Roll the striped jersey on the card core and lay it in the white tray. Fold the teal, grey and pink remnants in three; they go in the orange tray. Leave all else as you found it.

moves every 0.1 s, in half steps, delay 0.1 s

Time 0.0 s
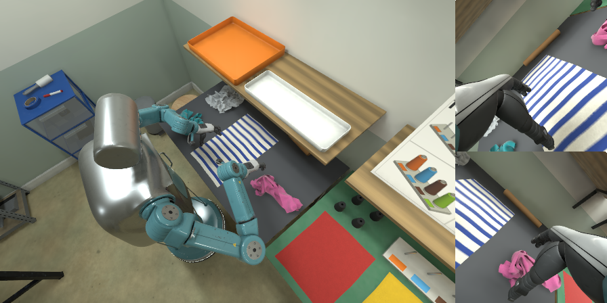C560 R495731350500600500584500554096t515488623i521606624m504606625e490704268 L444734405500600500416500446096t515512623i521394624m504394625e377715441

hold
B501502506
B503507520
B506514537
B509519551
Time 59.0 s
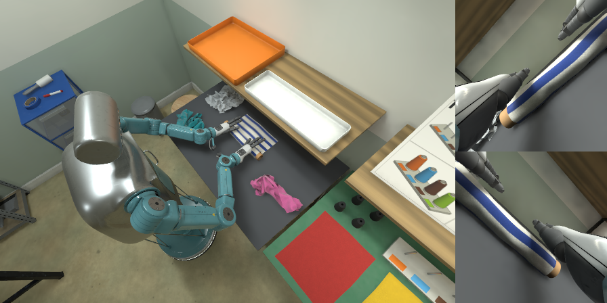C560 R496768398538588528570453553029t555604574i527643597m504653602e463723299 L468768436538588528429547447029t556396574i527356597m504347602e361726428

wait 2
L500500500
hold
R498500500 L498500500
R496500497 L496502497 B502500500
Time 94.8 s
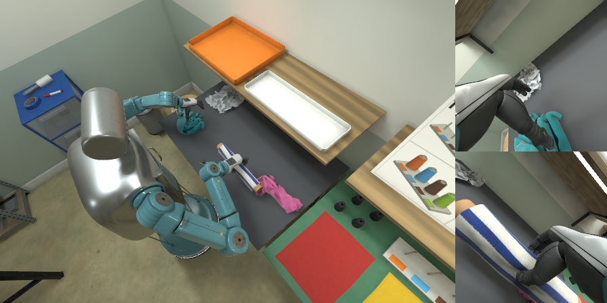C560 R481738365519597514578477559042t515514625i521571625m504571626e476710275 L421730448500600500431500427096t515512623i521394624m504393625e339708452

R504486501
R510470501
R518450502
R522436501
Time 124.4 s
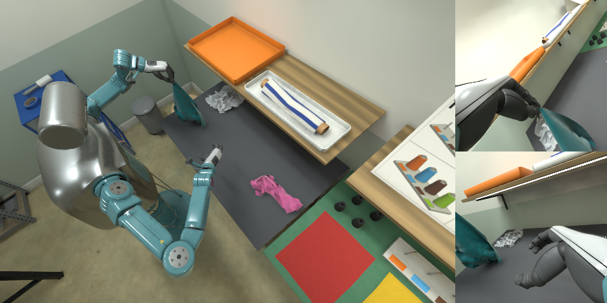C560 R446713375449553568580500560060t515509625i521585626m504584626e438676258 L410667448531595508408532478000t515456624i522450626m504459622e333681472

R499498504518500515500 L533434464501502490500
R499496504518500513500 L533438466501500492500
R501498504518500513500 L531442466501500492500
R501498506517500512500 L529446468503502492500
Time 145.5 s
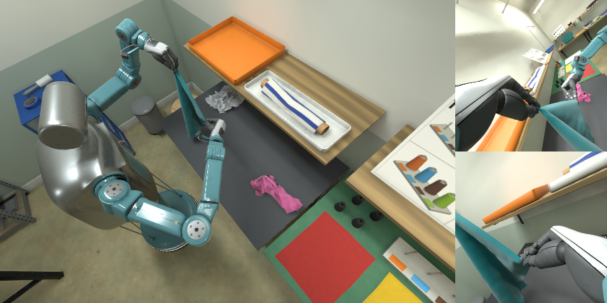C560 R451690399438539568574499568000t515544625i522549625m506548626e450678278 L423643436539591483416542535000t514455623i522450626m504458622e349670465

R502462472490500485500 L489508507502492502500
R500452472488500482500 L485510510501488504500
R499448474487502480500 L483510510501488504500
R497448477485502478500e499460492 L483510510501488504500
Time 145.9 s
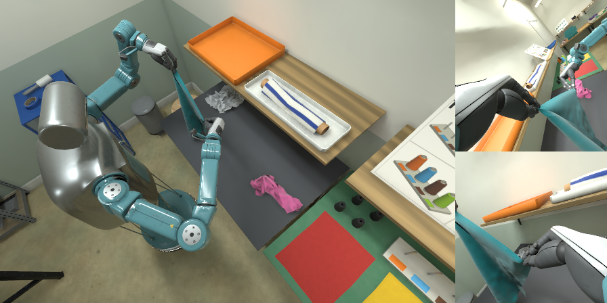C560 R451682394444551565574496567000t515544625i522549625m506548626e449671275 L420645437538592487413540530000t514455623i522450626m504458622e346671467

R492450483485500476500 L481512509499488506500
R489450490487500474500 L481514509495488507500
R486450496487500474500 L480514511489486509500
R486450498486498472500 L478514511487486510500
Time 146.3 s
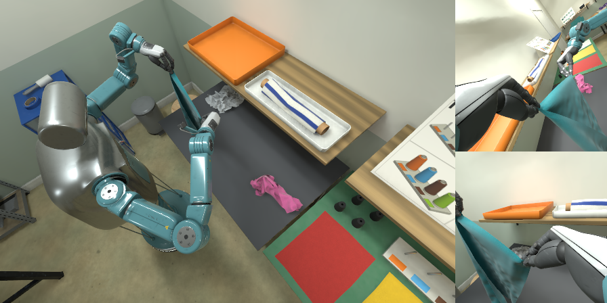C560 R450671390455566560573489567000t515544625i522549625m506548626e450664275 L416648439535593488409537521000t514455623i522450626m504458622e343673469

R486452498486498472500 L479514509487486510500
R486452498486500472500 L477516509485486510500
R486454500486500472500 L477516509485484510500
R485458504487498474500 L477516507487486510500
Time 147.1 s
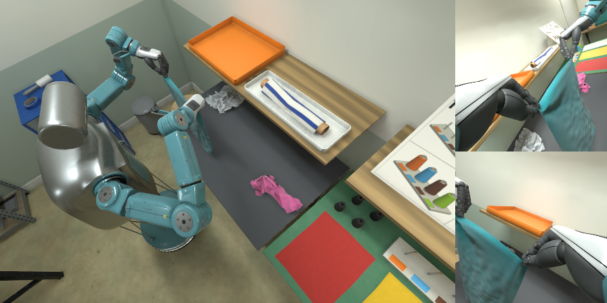C560 R446655390483587546566475571000t515545625i522549625m506548626e453652286 L407654442526593476404527497000t514455623i522450626m504458622e336677471

hold
hold
hold
R500500500
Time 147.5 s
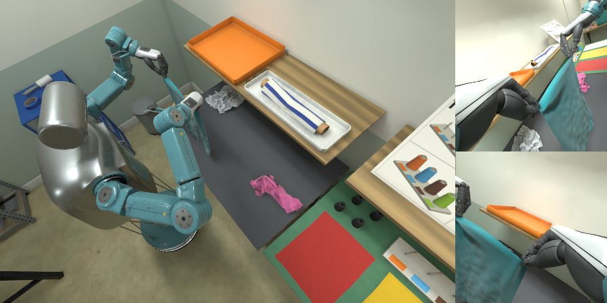C560 R446654390485588546565474571000t515545625i522549625m506548626e453652287 L406654442526593475403526496000t514455623i522450626m504458622e336677471

L500502500
hold
L500500500
hold
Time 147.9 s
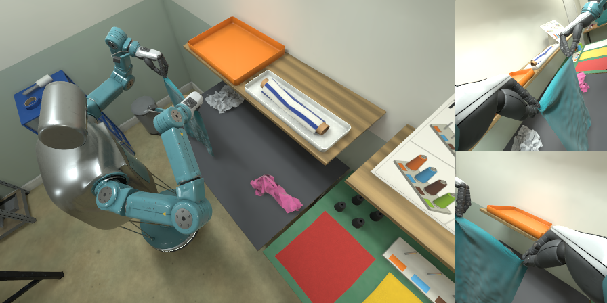C560 R446654390485588546565474571000t515545625i522549625m506548626e453652287 L406654442526593476403526496000t514455623i522450626m504458622e336677471

hold
hold
hold
hold
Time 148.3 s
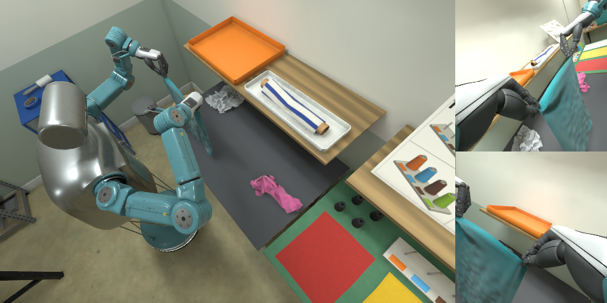C560 R446654390485588546565474571000t515545625i522549625m506548626e453652287 L406654442526593476403526496000t514455623i522450626m504458622e336677471

hold
hold
hold
hold
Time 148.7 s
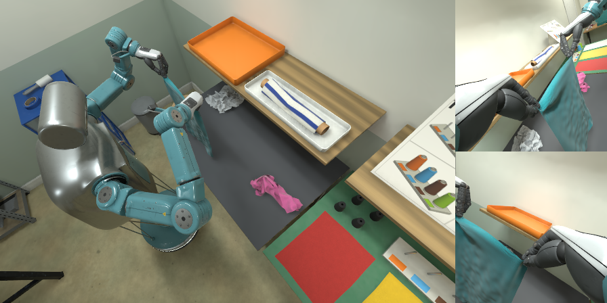C560 R446654390485588546565474571000t515545625i522549625m506548626e453652287 L406654442526593476403526496000t514455623i522450626m504458622e336677471

hold
hold
hold
hold
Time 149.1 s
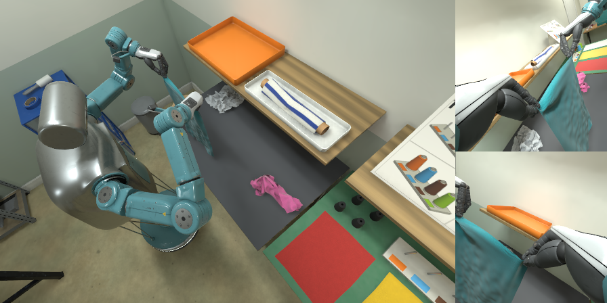C560 R446654390485588546565474571000t515545625i522549625m506548626e453652287 L406654442526593476403526496000t514455623i522450626m504458622e336677471

hold
hold
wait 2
B500499500
B499493500
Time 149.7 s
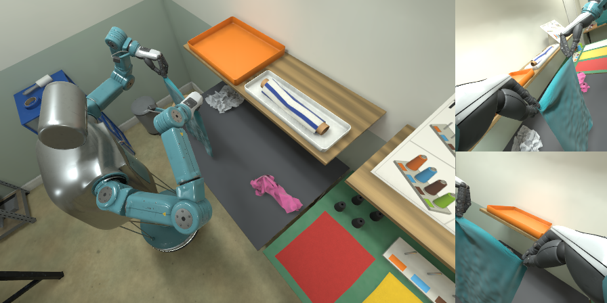C560 R446654390485588546565474571000t515545625i523549625m506548626e453652287 L406654442526593476403526496000t514455623i522450626m504458622e336677471

B495480500
B491466500
B488454500
B486449500
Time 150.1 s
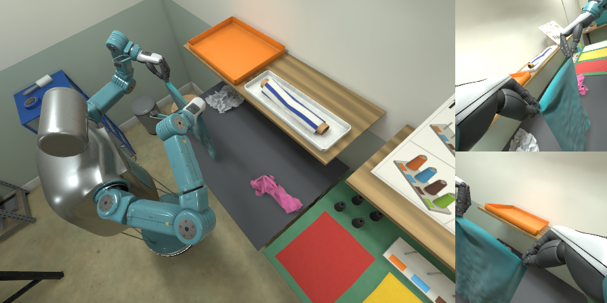C560 R451654377485588545565474571000t515545625i523549625m506548626e458652274 L412654429526593475403526496000t514455623i522450626m504458622e342677458

L500500498500498500500 B487451501
B489459501
B492471500
L499502506 B497487500
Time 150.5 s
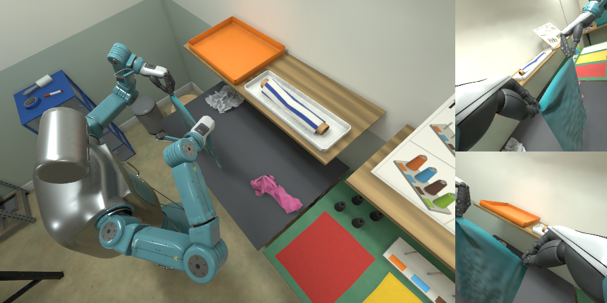C560 R459654359485588546565474571000t515545625i523549625m506548626e466652256 L419654411526593476404526495000t514455623i522450626m504458622e349677440

hold
hold
hold
hold
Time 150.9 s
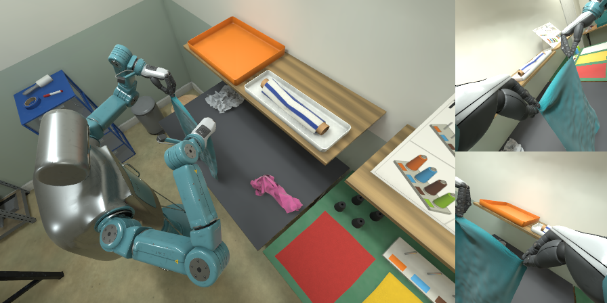C560 R458654360485588545565474571000t515545625i523549625m506548626e466652256 L419654412526593476404526495000t514455623i522450626m504458622e349677440

hold
hold
hold
hold
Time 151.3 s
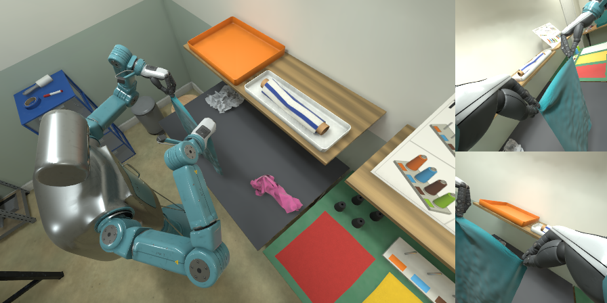C560 R459654360485588545565474571000t515545625i523549625m506548626e466652256 L419654412526593476404526495000t514455623i522450626m504458622e349677440

hold
hold
R489500492498498500500 L491500495498494500500
R478500485494496497500 L480502485498488502500
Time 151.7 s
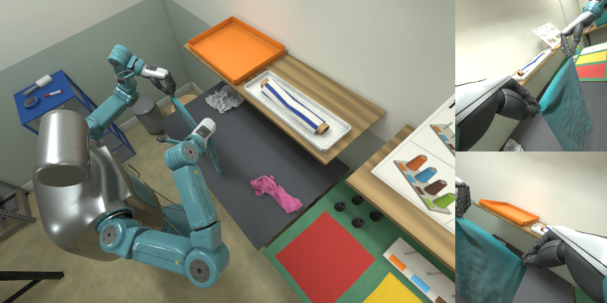C560 R458654359484588545565475572000t515545625i523549625m506548626e466652256 L419654411527593476404526494000t514455623i522450626m504458622e348677440

R469502478493494495500 L469504478496482503500e476492511
R465506475491492495500 L463508475496478503500e466484516
R467512477489490494500 L465512477493474505500e468484514
R474518484487488494500 L474518482493472505500e472484510
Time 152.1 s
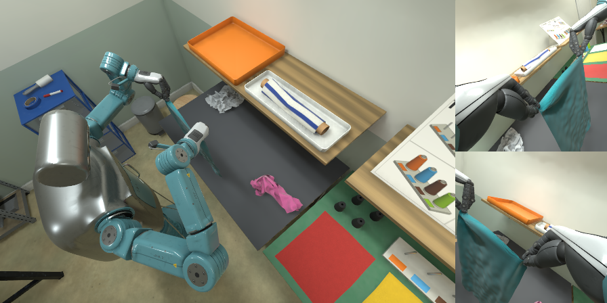C560 R451656354486591539560477577000t515545625i523549625m506548626e465651254 L412656406528593477405523478000t514455623i522450626m504458622e343675443

R487528492489494494500 L487530490497478504500e470490510
R496542499493500495500 L498540498501484504500e477504507
R503552504494504497500 L505550505502490502500e482518502
R511552508496506497500 L509552507504494503500
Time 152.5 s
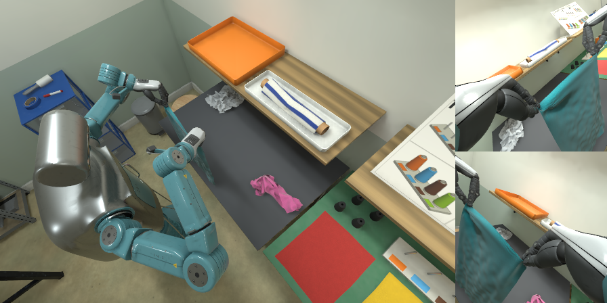C560 R450664353489594533558479579000t515545625i523549625m506548626e465652254 L411664405529594480409521465000t514455623i522450626m504458622e338675444

R517548512498506498500 L517550512504494503500
R524542517500506498500 L524542515
R531540522500506498500 L532538520500496500500
R537536527498506498500 L537536527500494500500
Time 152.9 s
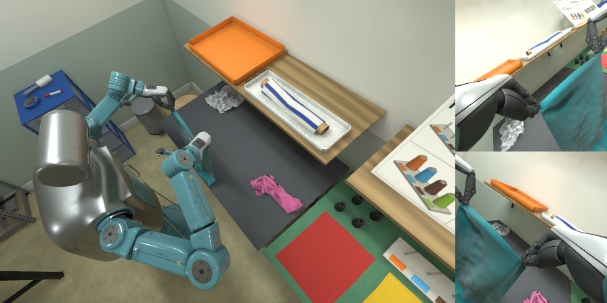C560 R455673356491594532561479577000t515545625i523550625m506548626e466657255 L415673408529594482410520463000t514455623i522450626m504458622e336681443

R540534530 L540534530502494500500
R542532530500504498500 L542534530502496500500
R540534530500506498500e506510519 L540534530502496500500e514528488
R539536527500506498500 L539536527502494498500
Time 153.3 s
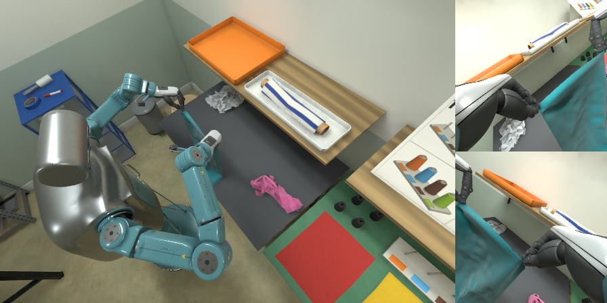C560 R463681363493595532563479575000t515545625i523550625m506548626e468660260 L424681415528595484411520460000t514455623i522450626m504458622e338685442

R537536527500506498500 L535536527502494498500
R535536525500504498500 L535536525502496498500
R533536525501504496500 L535538525504496499500
R533538523499504496500 L533538525504496499500
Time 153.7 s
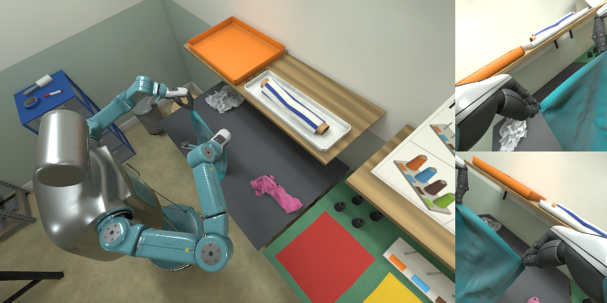C560 R471689369496595532565479573000t515545625i523550625m506548626e469663264 L432689421530595487412522457000t514455623i522450626m504458622e340690440

R533538523499504496500 L531538522504496501500
R533538525501504496500 L533536523502496500500
R533536525501506496500 L535538523502496498500
R533538525 L533538525504494499500
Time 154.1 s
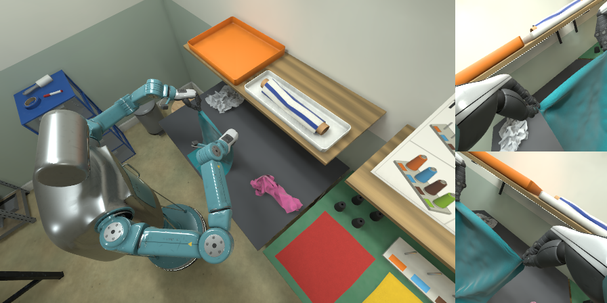C560 R478697374499595531567477571000t515545625i523550625m506548626e469667269 L439697426530595489413522455000t514455623i522450626m504458622e342693438

R533538525500504498500 L533538525
R533538525501504496500 L533538523504496499500
R533538523501504496500e501510524 L533538525504496499500
R533538525501504496500 L533536525504496499500
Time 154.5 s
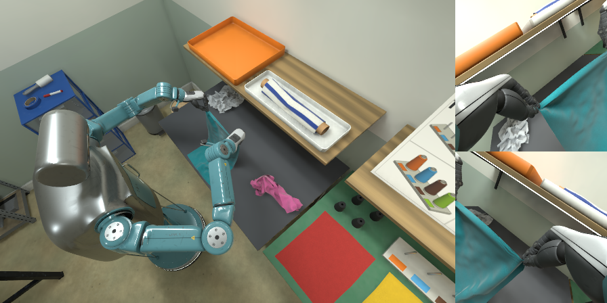C560 R485705379501595531568476569000t515545625i523550625m506548626e469671274 L446705431530595493415524453000t514455623i522450626m504458622e345696436

R535536525501504496500 L533538525502496498500
R533536525501504496500 L533538523503496496500
R533538523503504496500 L533538525504496497500
R533538523503502496500 L533536525
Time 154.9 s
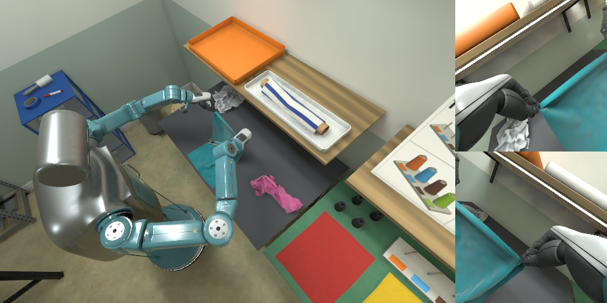C560 R492713385505595532569474567000t515545625i523550626m506548626e469674279 L453713437532595496416526452000t514455623i522450626m504458622e348698433

R533538525501502496500 L533536525502498498500
R535536525501504494500 L535536525503496496500
R533536525503504494500 L533536525504496497500
R533536525503504496500 L533536523504496497500
